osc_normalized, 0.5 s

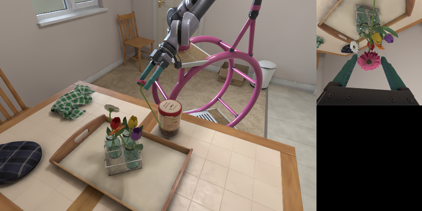R 616 484 1087, 71 28 -64, -15 96 25, 67. Camera 747 1063 1435, -25 -75 -61, -95 31 1

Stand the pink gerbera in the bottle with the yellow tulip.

[0.376, -0.130, 0.142, 0.037, -0.464, 0.069, -0.63]
